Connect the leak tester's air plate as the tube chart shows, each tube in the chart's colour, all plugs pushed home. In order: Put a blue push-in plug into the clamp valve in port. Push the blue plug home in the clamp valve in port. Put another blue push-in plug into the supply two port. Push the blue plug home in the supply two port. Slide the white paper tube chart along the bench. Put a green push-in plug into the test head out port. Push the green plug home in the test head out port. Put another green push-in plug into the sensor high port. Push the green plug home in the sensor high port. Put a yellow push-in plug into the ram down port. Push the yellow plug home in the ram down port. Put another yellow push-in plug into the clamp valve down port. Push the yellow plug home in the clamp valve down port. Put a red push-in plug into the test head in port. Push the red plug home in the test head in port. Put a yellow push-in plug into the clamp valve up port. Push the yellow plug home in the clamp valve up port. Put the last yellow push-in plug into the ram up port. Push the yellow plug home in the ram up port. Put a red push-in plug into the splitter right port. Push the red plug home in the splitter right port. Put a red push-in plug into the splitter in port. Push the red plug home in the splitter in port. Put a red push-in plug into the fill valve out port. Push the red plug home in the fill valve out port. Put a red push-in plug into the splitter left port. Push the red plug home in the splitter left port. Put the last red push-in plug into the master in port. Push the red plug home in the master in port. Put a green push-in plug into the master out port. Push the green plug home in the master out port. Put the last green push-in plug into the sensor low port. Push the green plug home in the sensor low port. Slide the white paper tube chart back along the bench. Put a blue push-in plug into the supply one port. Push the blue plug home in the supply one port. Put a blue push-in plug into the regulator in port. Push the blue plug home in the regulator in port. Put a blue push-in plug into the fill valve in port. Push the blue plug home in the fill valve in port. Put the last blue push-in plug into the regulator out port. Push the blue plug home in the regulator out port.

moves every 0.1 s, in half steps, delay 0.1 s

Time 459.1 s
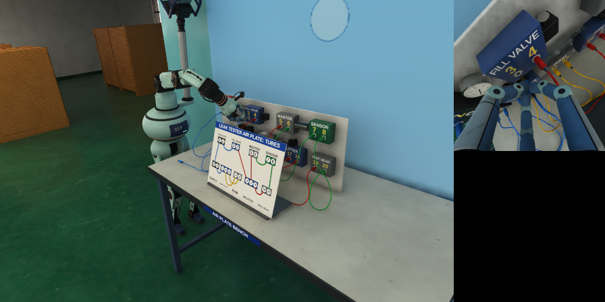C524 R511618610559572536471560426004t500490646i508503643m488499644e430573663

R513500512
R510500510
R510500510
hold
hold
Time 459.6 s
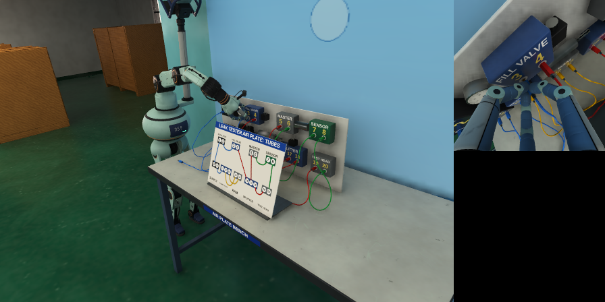C524 R514618613559572536471561426004t500490646i507503643m487500644e432568665

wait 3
Rt500498501i483493488m517494490
Rt500499500i493497496m507499497
R502500501503504500500i501501500m499501500
R497498500505508496500t500497500i503502500m497502500
R492500497505512494500t500495500i504502500m496503500
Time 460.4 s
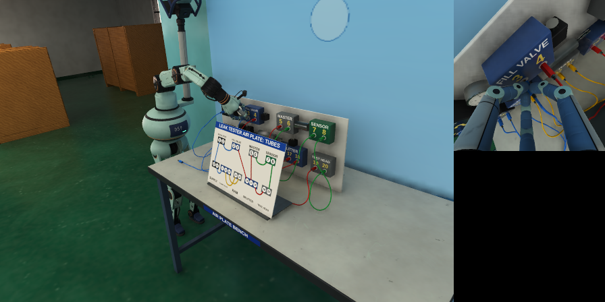C524 R514617613560571536470562427006t500490646i508504643m486500644e432568665

R487504493505516494500t500496500m497502500
R489506492505516494500t500495500i502501501m500502501
R492506494504512495500i503502502m501504501
R495504496502508497500i503502503m501505502
Ri503502502m500504501
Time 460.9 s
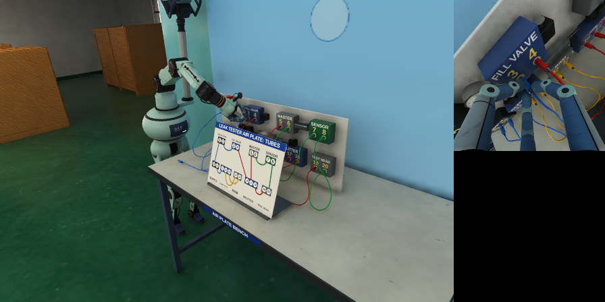C524 R512618612568566531465566434015t500483646i512507644m484504645e428558667

Ri503502501m499503501
Rt500499501i502501501m499502501
Ri489494499m510496500
Ri479488486m522489486
Ri479488486m522488486
Ri479489484m521489485
